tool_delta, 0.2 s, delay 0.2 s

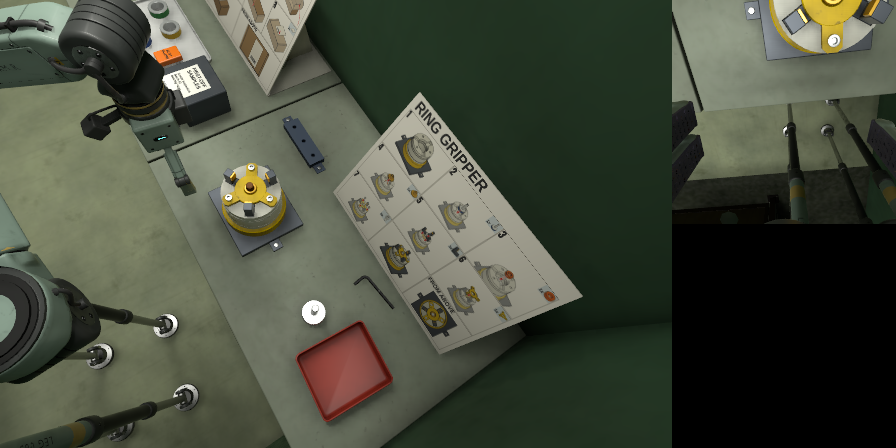R -207 552 314, 0 100 0, 43 0 -90, 120. Base. Camera 760, 10 93 35, 99 -11 0

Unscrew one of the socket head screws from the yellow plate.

R505505502500500537460 B500500500
